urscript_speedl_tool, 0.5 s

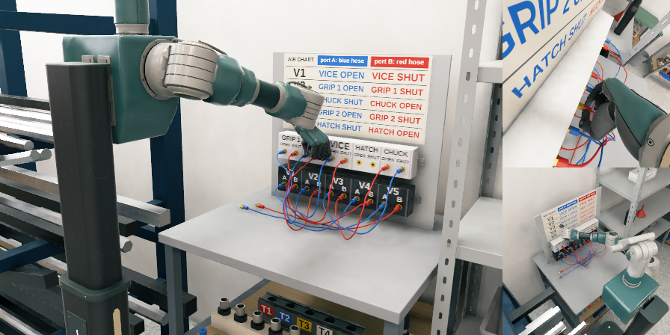R 214 374 1505, 2 97 25, 79 14 -60, 1, tips 17 34 106, 19 56 108, 7 45 63, -10 43 56, -22 42 51. Base. Camera 562, 0 26 97, 100 0 0

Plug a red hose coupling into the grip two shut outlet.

speedl(in_tool([0.004, -0.001, 0.001, 0.00, 0.00, 0.00]), a=5)
rq_move(255)
set_thumb([0.002, 0.013, -0.009])
set_index([0.003, -0.011, -0.009])
set_middle([0.000, 0.000, 0.000])
set_ring([0.000, 0.000, 0.000])
set_little([0.000, 0.000, 0.000])
set_base([0.000, 0.000, 0.000])
